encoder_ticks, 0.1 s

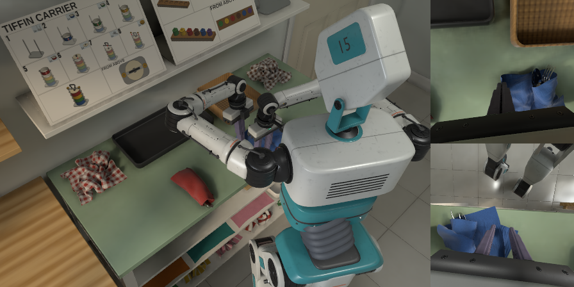R joints 91 -8 -99 87 -90 83 -109, 355 112 810, 2 -3 -100, -40 91 -4, 39. L joints 94 42 -103 98 101 -79 -92, 442 178 811, -13 -10 -99, 56 -83 1, 2. Torso joints 287. Base. Camera -576 505 1942, 66 -14 -74, -21 -98 0
3082,1955,927,3033,1028,2995,807,39,3112,2527,877,3164,3194,1149,996,2,287,0,0,2048

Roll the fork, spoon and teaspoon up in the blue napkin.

3090,1943,937,3025,1038,3004,809,51,3112,2513,891,3122,3238,1115,968,0,287,0,0,2048
